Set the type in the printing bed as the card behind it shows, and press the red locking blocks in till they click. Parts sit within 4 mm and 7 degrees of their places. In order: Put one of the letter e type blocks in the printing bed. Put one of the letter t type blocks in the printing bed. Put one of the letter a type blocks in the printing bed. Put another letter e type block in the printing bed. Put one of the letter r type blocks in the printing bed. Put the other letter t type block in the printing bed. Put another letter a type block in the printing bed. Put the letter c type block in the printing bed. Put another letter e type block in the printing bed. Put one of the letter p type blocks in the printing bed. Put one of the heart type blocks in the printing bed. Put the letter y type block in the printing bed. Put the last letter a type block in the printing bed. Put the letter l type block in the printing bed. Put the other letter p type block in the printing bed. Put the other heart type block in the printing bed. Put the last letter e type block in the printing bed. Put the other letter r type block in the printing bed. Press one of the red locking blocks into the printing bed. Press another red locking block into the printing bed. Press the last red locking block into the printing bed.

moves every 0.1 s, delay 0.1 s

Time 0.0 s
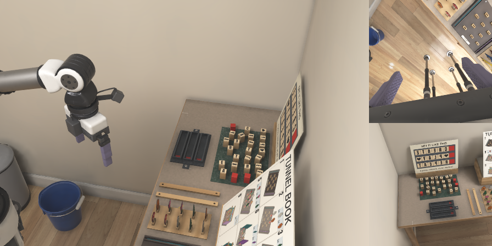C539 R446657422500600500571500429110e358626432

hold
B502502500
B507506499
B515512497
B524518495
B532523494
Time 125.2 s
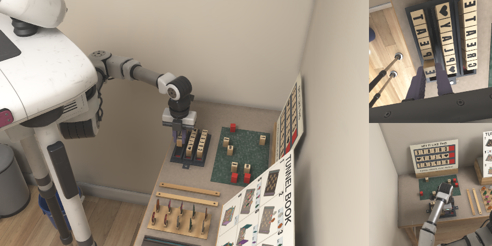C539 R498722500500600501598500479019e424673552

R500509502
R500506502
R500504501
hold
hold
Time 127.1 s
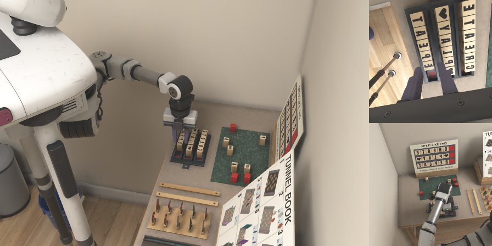C539 R500721500500600500599500483029e424673552

R537495483498472500500
R548496477498464500500
R554497474497459499500
R557498473497457498500
R558499473497456498500e554504481
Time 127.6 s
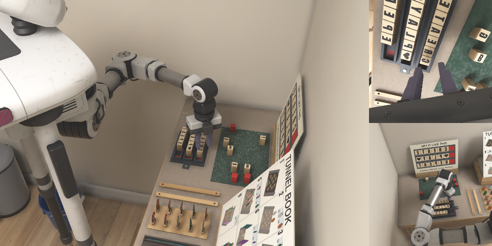C539 R522719489502600497592500540029e447671549

R558500472498456498500
R557501473498457497500
R552502476499461497500
R545503479499466497500
R532505485500475497500
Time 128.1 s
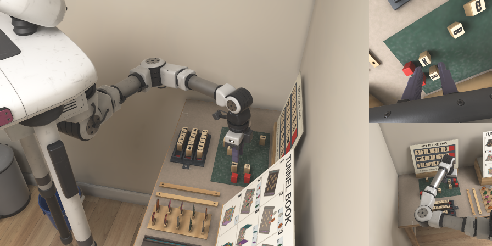C539 R550719475508600497541500591029e474672537

R520507491500484498500
R509505497
R503502500500498499500
hold
hold
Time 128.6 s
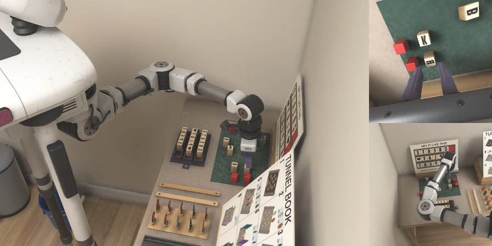C539 R557721472511599499522499598029e482672532

R499507500500500500500
R499514500500499500500
R500517500
R500515500
R500511500
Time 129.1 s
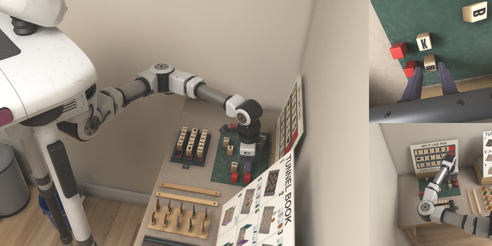C539 R557726472511599499521499598029e481674532

R500507500500500500483
hold
R500501500
hold
hold
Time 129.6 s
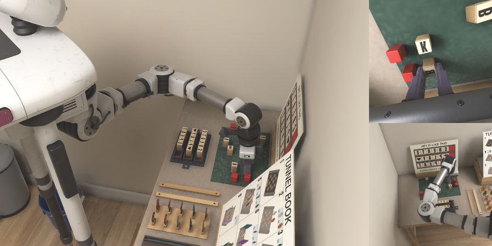C539 R557728472511599499521499598019e481676532

hold
R500499500
R500492500500500500504
R500484500e501495500
R500476500e501493500
R499472501e502487500
R494477503500504501500e497488504
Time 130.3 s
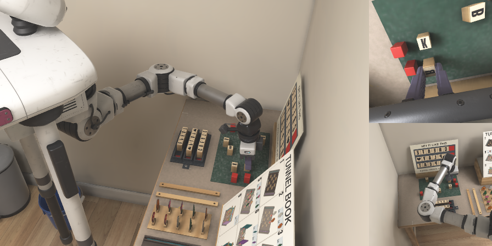C539 R557723472511599499521499598019e481674532

R487485505500510501500
R474492509500520500500
R462494514500528500500
R451496518500536500500
R445497520499541501500
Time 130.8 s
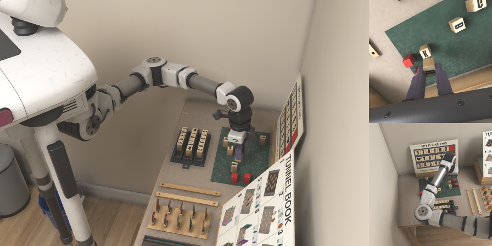C539 R547715476510599496545499589019e473670538

R442499521500544501500e448508523
R441500522500544501500e445510520
R441501521500544501500e443510517
R442501521500544501500e444509512
R447502519500540501500e448504508
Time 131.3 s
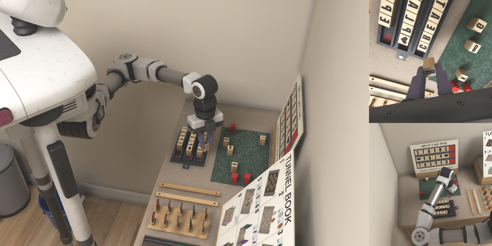C539 R518714487504599491594499534019e446674549

R454504516500534501500e452489506
R467507512500525501500e463488504
R479508507500516501500e478495501
R491505503
R497502501500502500500
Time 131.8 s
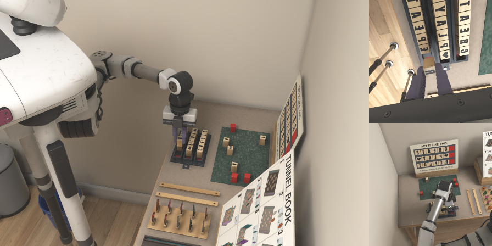C539 R498717494498600490598500481019e424672552

hold
hold
R501508500
R500516500
R500519501
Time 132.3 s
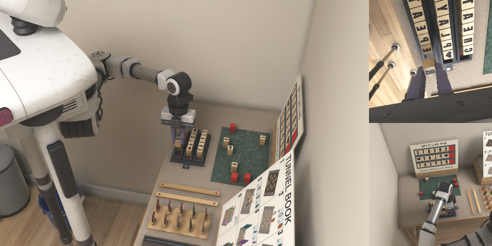C539 R497718495498600490598500479019e423673552

R500518501
R501514501
R500510502500501500500
R500506502
R500504501
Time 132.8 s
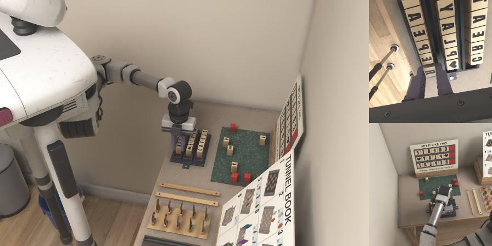C539 R497727495498600490598500478019e422677551

hold
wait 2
R500500500500500500510
R500500500500500500509
hold
hold
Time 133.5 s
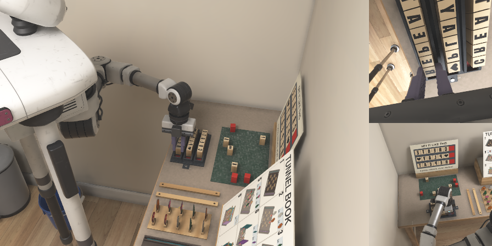C539 R497728496498600491598500478019e422677551

hold
hold
R500494500
R500484500
R503480502500499500500
R508484505501499500500
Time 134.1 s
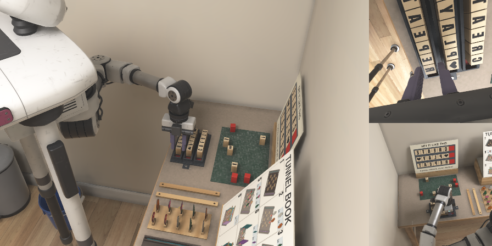C539 R497725496498600490598500478028e422676551

R517491511501498500500
R528495517502498500500
R539496523502497500500
R546497528503497499500e531495498
R549498531503496499500e531498497
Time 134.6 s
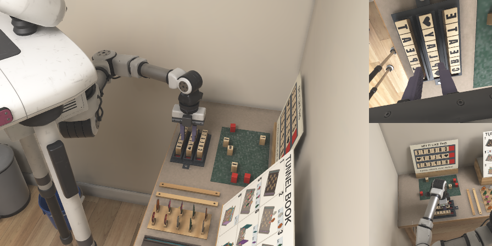C539 R508719502498600493598500481028e430671552

R550499531503496499500
R551500531503496499500
R551502531503496499500
R548502530503496499500
R544503527503497499500
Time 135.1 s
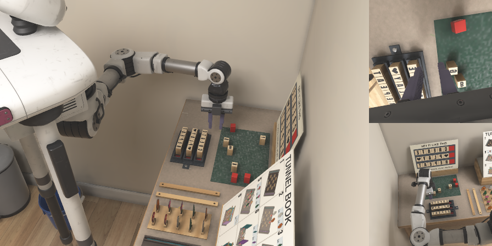C539 R534719518499600497599500488028e448669549

R534505521503498500500
R523507514502498500500
R513506508
R505504504
R501501501501500499500
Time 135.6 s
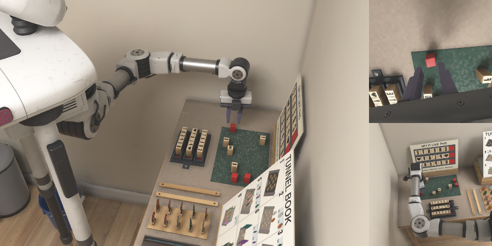C539 R550721527499600500600501492028e460667545

hold
hold
R500507500
R500513499500499500500
R499516499
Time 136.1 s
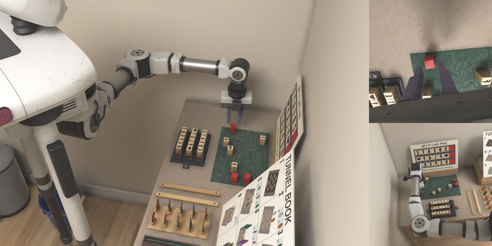C539 R550722527500600501600500492028e460668545

R500515500
R500511500
R500507500500500500480
hold
hold
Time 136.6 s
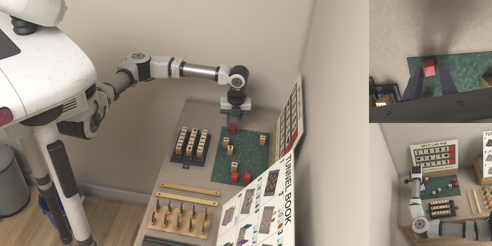C539 R550729527500600501600500493028e460671545

R500500500
hold
hold
R500499500
R500492500
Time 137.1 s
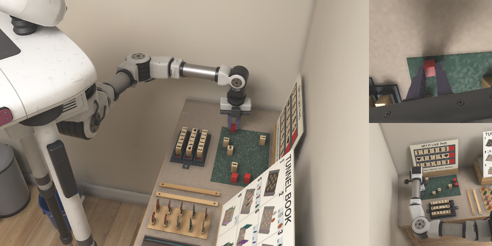C539 R550729527500600501600500493018e460671545

R500484500
R500476500
R499472500
R496476495500501500500e499491501
R490485489e496497502
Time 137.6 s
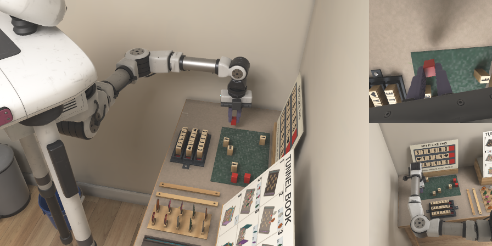C539 R550718527500600501600500493018e460666545

R482492478500502500500
R473494468500503500500
R465496458500505501500
R460497454499505501500
R458499451499505501500
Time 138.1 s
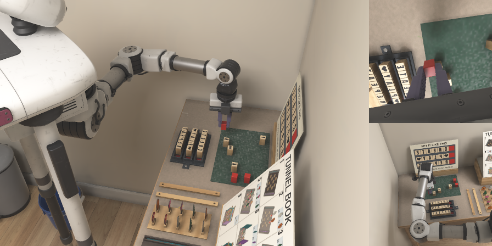C539 R537715512500600502599500487018e454665548

R459501451499505500500e489505503
R462502455500505500500e493506502
R468503461500504501500
R477506472499503501500
R486508482
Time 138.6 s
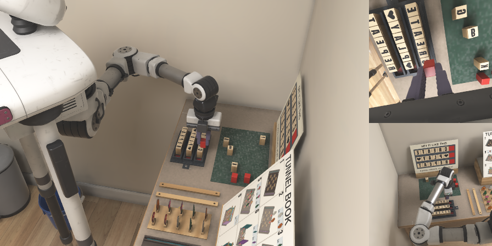C539 R518715489500600502598500480018e449667549

R493506492
hold
R500501500
hold
hold
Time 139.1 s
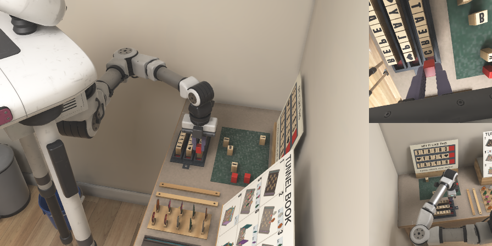C539 R515718486500600501598500479018e449668549

hold
R500508499
R500516499
R500520499
R500518500
R500514500
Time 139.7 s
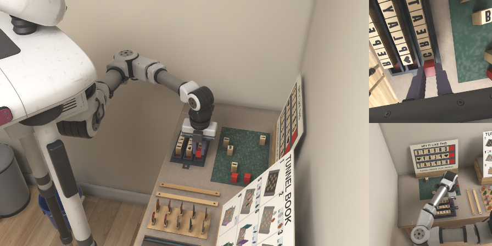C539 R515723486500600501598500479018e449671549

R500510500
R500509500
R500509500
R500509500
R500512500
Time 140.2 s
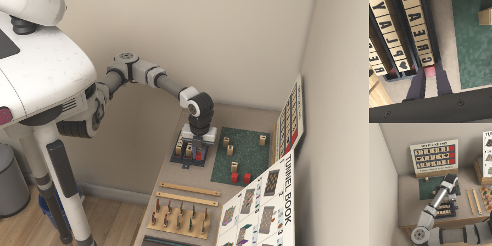C539 R515728486500600501598500479018e448673549

hold
hold
R500508500
R500504500
R500501500
R500499500
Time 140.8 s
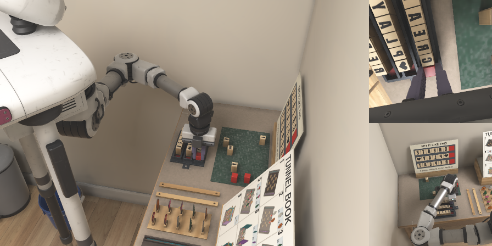C539 R515728486500600501598500479018e448673549

hold
hold
R500498500501500500510
hold
hold
R500498500500500500500
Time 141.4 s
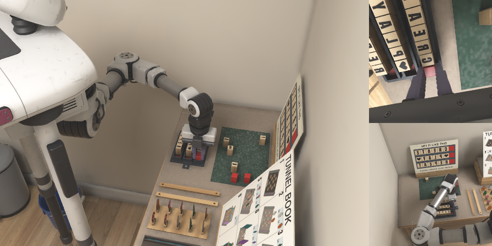C539 R515728486500600501598500479019e448672549

R500499500
hold
R500499500
R500489500e501499500
R501480500
R504481497
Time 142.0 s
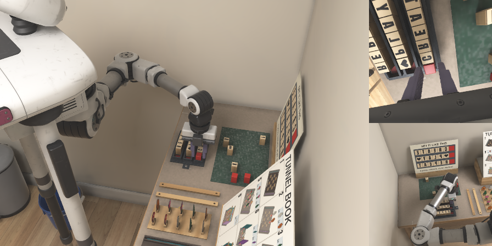C539 R515725486501600501598500479028e449672549

R511487494500501500500
R522492487
R532495481500502500500
R540497476500502500500
R545498473500502500500
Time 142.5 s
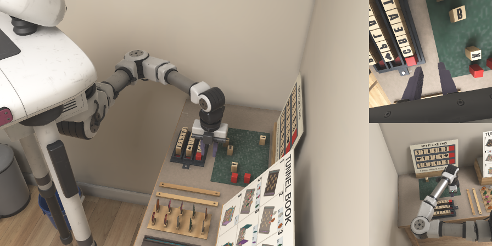C539 R525719480500600501597500477028e459668546

R548499471500502500500
R548500471500502500500
R544502474500502499500
R538504478500502499500
R527506485e522504480
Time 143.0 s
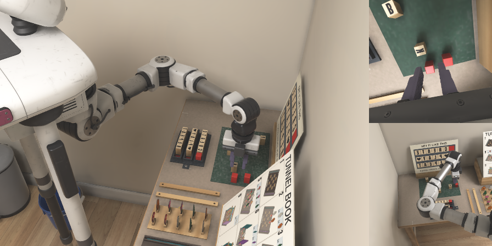C539 R549719465500600501596500473028e483666531

R517508490500501499500e513508487
R508506496e506504494
Re502500498
R500500501500500500500
hold
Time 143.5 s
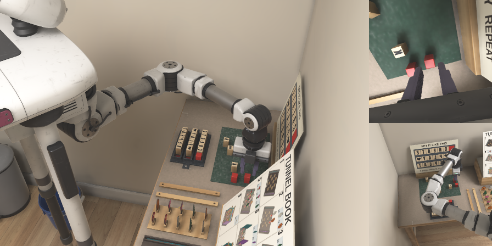C539 R555721462501600501596500472028e489668525

R499502500
R499507500
R500512501
R500515501500499500500
R500515501
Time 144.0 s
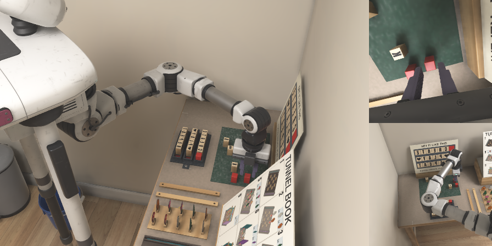C539 R555724462500600501596500472028e489669525

R500512500
R500507500500500500480
hold
hold
R500500500
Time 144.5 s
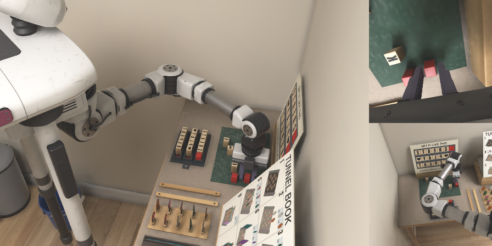C539 R555729462500600501596500473020e489671525

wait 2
R500499500
R500492500
R500484500
R500476500
R499472501
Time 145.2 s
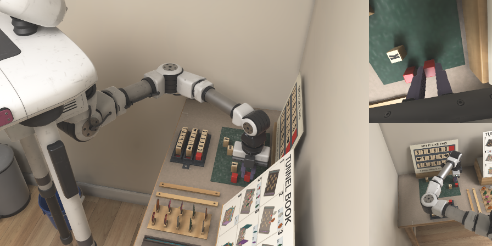C539 R555725462501600501596500473018e489670525

R495477503
R487485507
R473492514500499500500
R461494521e468502527
R450496527500498501500e457504533
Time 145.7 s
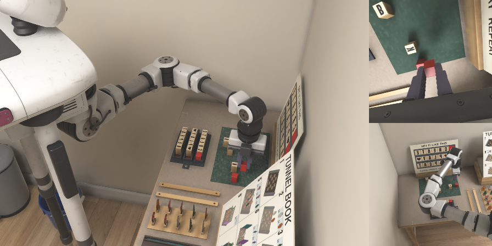C539 R549716465501600501596499473018e485665530

R443498530500498501500e451504532
R440500531500498501500e442504533
R440500530500498501500e439505529
R445502528500498501500
R453505524
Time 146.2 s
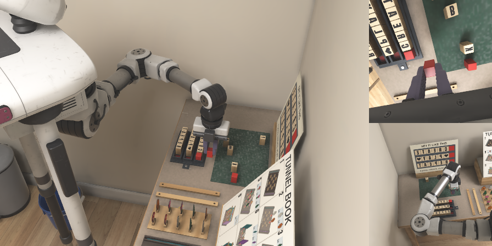C539 R521714480501600501597499477018e458666546

R466507518500499501500
R479508511
R490506505
hold
hold
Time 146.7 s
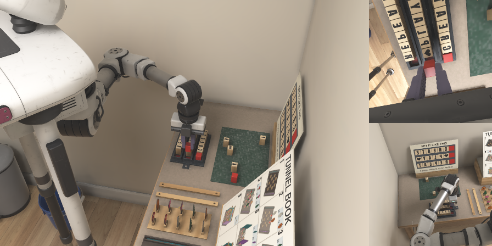C539 R506718489500600501598500478018e440669551

hold
R501508500
R501516501
R500520500
R500518500
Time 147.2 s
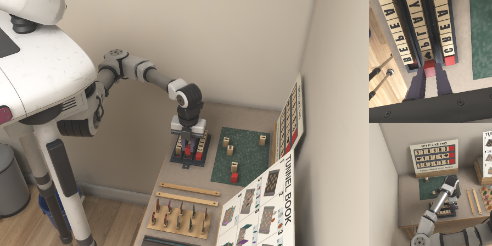C539 R506722489500600501598500478018e439670551

R500514500
R500510500
R500509500
R500509499
R500510500
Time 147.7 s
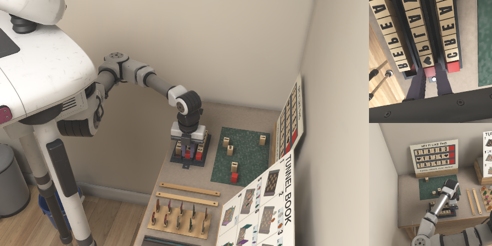C539 R506728489500600501598500478018e439673551

R500512500
R501512500
hold
R500508500
R500505500
R500502500
R500500500
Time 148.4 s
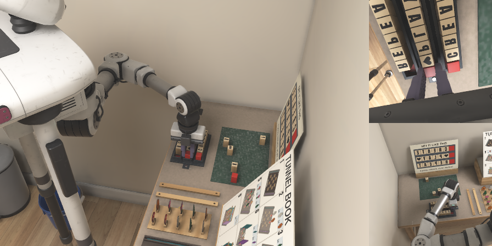C539 R505728489500600501598500478018e439673551

R501499500
hold
hold
R500500500
hold
hold
hold
R500500500500500500510
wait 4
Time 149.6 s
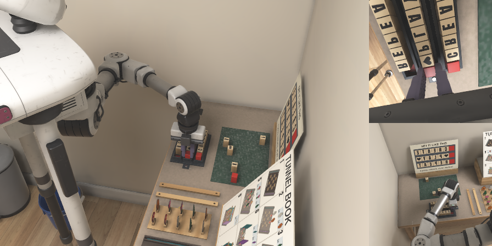C539 R505728489500600501598500478022e439673551

hold
R500496500
R500485500
R502478499
R506481496
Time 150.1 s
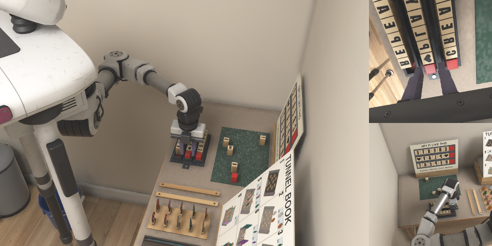C539 R506724489500600501598500478028e439672551

R514489491
R524494485
R534496479500501500500
R541497473500502500500
R545498470500502500500e554500478
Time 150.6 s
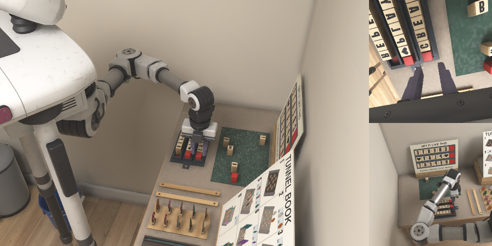C539 R517719481500600501597500477028e452668548

R547500469500502499500
R545501470500502499500
R541502473
R534504478500502500500
R523507485
